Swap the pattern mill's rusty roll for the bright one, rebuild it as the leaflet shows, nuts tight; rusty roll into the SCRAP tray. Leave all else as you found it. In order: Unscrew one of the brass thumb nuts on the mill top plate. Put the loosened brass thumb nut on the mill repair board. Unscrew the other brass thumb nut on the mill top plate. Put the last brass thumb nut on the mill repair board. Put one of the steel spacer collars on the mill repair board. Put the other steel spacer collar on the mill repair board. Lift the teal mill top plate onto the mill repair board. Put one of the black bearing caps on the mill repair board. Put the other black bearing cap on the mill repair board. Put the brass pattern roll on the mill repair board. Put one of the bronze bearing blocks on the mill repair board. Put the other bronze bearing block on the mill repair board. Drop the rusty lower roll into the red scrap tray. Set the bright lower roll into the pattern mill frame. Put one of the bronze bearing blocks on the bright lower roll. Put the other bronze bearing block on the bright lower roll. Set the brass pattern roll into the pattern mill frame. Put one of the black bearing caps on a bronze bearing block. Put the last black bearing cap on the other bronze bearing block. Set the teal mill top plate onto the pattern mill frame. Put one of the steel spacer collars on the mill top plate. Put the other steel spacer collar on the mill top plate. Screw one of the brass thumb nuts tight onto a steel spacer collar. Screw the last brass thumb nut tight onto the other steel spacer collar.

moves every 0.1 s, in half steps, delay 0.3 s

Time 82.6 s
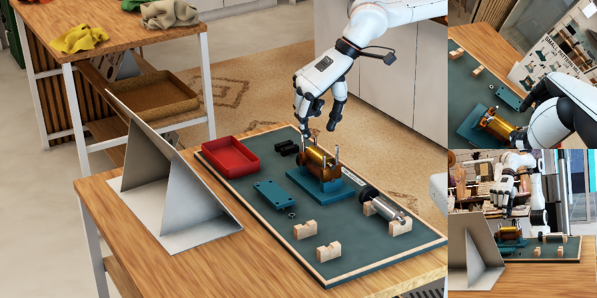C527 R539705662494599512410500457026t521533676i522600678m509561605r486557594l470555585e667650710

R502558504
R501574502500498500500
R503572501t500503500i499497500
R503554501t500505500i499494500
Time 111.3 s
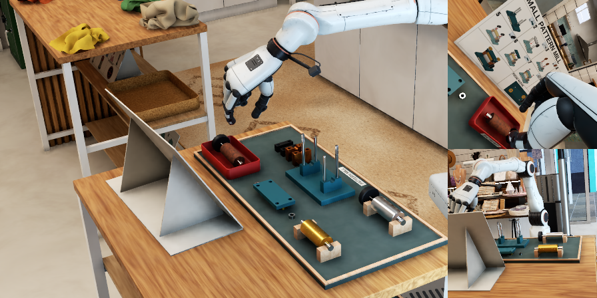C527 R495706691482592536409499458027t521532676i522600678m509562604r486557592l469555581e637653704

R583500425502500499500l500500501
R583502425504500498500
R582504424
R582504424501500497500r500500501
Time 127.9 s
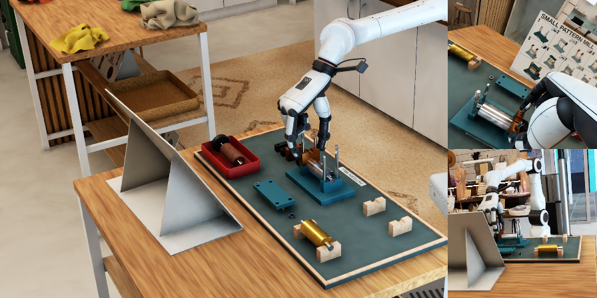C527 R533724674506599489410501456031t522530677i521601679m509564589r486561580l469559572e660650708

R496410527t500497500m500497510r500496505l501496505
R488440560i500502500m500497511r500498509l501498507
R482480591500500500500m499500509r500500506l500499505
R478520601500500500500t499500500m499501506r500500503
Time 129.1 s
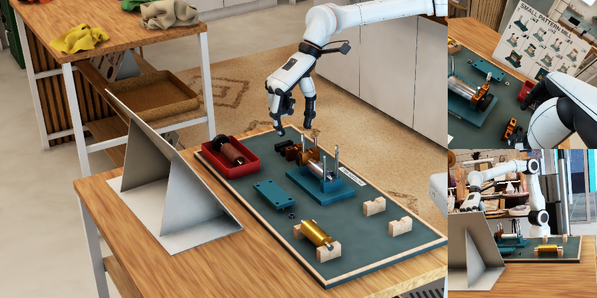C527 R527724702505599489410500456036t521526677i521606678m509562605r486558592l470556583e652650709

hold
hold
hold
R500520500
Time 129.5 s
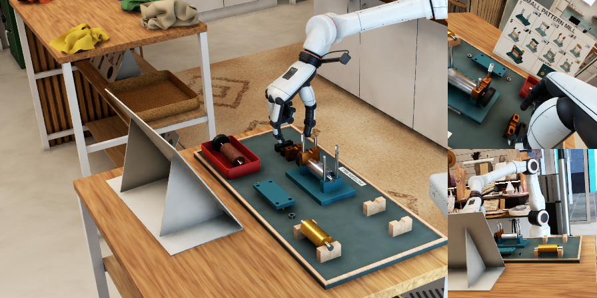C527 R527728702505599490410500456036t521526677i521606678m509562605r486557593l470556584e652650709

R500538500500502500500t500504500i500496500
R500538500t500506500i500494500
R503524501i500494500
Rt500505500i500494500
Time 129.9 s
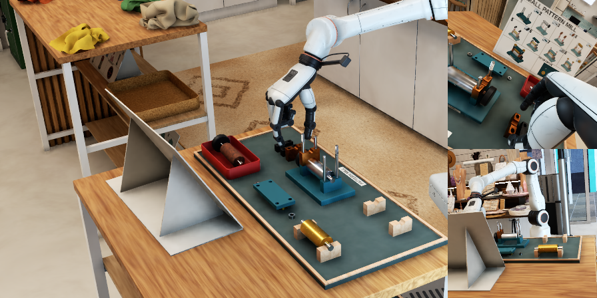C527 R527731702505599490410500457036t521526677i521606678m509562605r486557593l470556584e652650709

R501504502t500501500i500497500
Rt501508498i501490498m500500498r500500498l500500499
Rt502516497i502483496m500500495r500500496l500500496
Rt502521496i503479495r500500496l501500496
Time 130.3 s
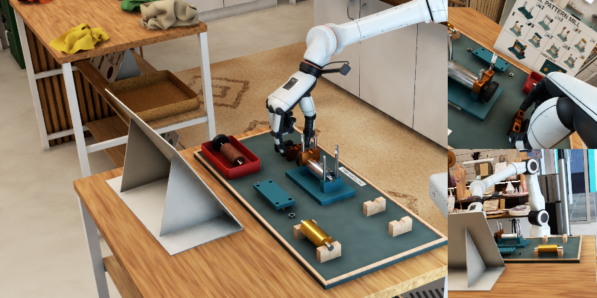C527 R526736702505599490410500457029t521531677i521601679m509561605r486557593l470556584e651650710

Rt501520496i502480495m500500495r500500496l501501496
Rt501521495i502479495m500500496r500500496l501501496
Rm500500496r500501496
R501498502m500500496r500501496l500501497
R501478502m500500496r500501496l500501497
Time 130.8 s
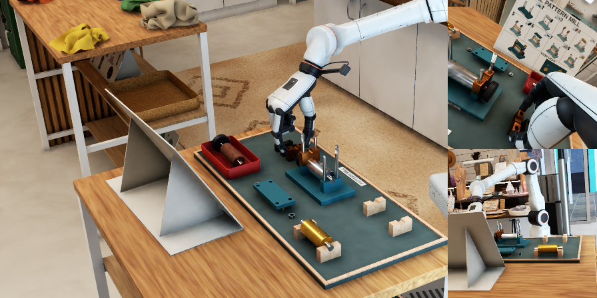C527 R526736702505599490410500457027t521532677i522599678m509562599r486557588l470557579e651650710

R503454501m500500496r499501496l500501497
R504424500m500501496l500501497
R506402495r499502498
R508394485m500502498r500502498l500501498
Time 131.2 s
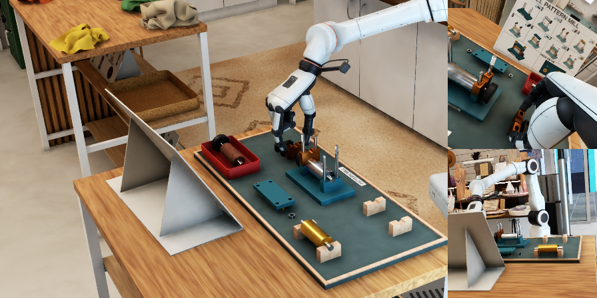C527 R526733702505599490410500457027t521532676i521600678m509562593r486558583l470558575e651650710

R511396474
R518406457r500502499
R524424438
R531452416
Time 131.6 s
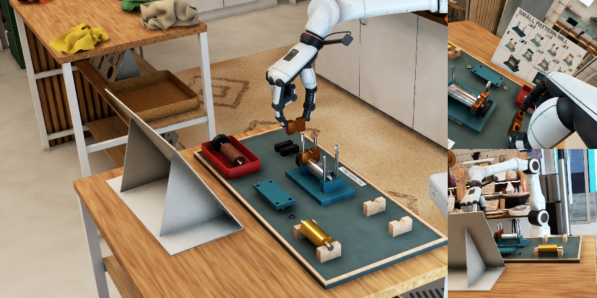C527 R527712699504599490409500457028t521532676i521600678m509563590r486560580l469559572e655650709

R535476403
R538494399
R538500399
R538500399497502499500
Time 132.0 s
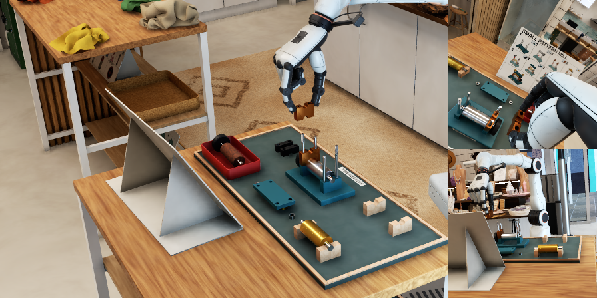C527 R533698683504599491409500458028t521532676i521600678m509564589r486561579l469559572e660650708

R536502405
R528512424
R521522449
R512516476
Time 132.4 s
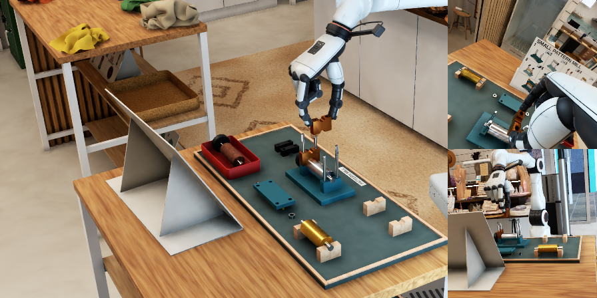C527 R541697661505599491409500459028t521532676i521600678m509564589r486561579l469559572e665650709

hold
R502500504
hold
hold
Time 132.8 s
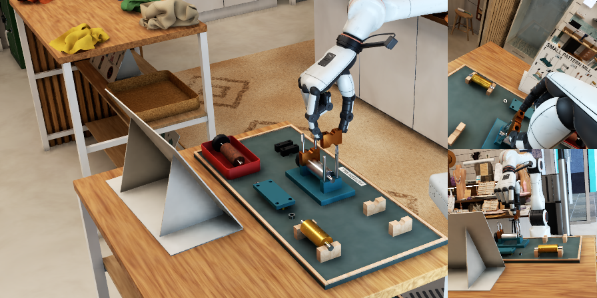C527 R544700651504599491409500458028t521532676i521600678m509564589r486561579l469559572e667650710

R499504503
R499508503
R499510503
R502508504500498500500
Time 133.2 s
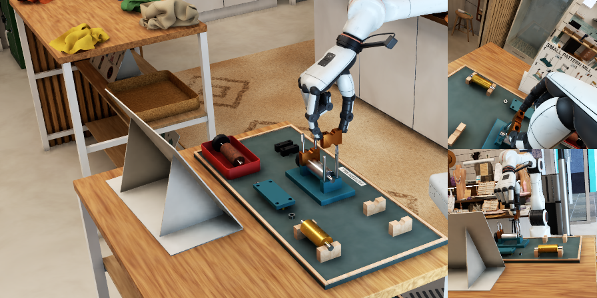C527 R544701651505599490409500458028t521532676i521600678m509564589r486561579l469559572e667650710

R502510504
R501510502
hold
hold
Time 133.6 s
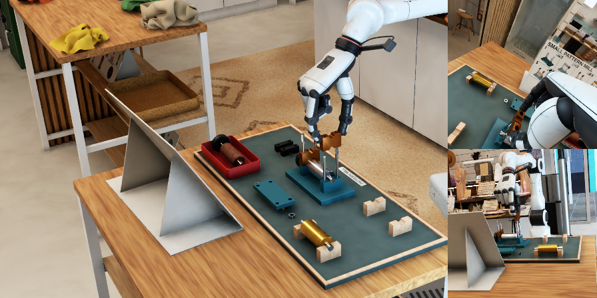C527 R544703651505599490409500458028t521533676i521600678m509564589r486561579l469559572e666650710

hold
R502528504
R502556504
R501572502
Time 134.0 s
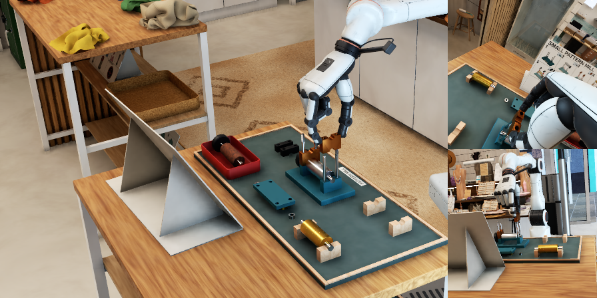C527 R544704651505599490409500458028t521532676i521600678m509564589r486561579l469559572e666650710

R501570502
R502564504
R502550504
R502528504
